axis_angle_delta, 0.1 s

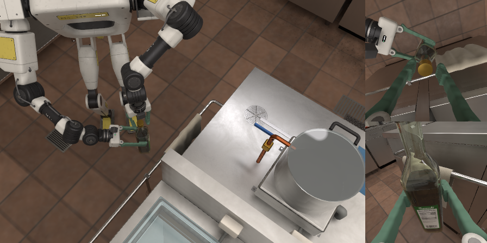R 553 192 843, 0 95 -31, 100 0 1, 60. L 553 192 987, 0 0 -100, -28 96 0, 45. Camera 1295 249 2390, -46 8 -88, 13 99 2

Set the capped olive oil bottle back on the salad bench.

right position: -0.1 0.0 0.2; rotation: 0.35 -0.93 0.13 0.1; gripper: 5.2
left position: -0.1 0.1 0.0; rotation: 0.16 -0.03 -0.99 0.1
